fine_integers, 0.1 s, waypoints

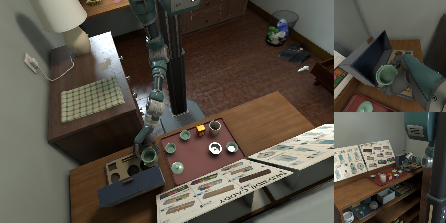R 514 -351 101, 72 1 -70, 1 -100 0, 65, tips 15 4 124, 24 85 125, 6 84 125, -10 42 56, -22 42 51. Base. Camera 884 -289 902, -58 10 -81, 33 94 -11
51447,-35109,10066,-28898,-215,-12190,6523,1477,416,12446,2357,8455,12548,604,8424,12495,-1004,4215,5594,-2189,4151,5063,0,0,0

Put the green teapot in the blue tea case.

51792,-37115,9148,-29274,1702,-12409,5129,1589,1983,12430,2289,7658,12525,611,7682,12393,-961,4083,5727,-2131,4104,5093,-16,63,-2
